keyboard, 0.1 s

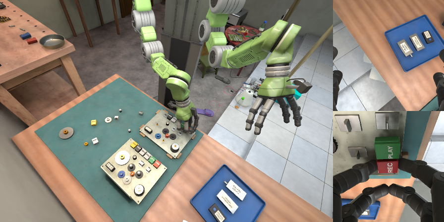R 159 629 375, 34 90 -26, 60 1 80, 23, tips 18 -20 146, 18 19 146, -18 7 142, -18 -7 142. L 367 398 265, 15 77 -62, -97 0 -24, 126, tips 18 74 147, 18 -74 147, -18 -74 147, -18 74 147. Base. Camera 1518, 6 80 60, 100 -8 0

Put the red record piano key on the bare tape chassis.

R> z2 thumb 0 -2 0 index 0 1 0 middle 0 2 1 ring 0 -2 1
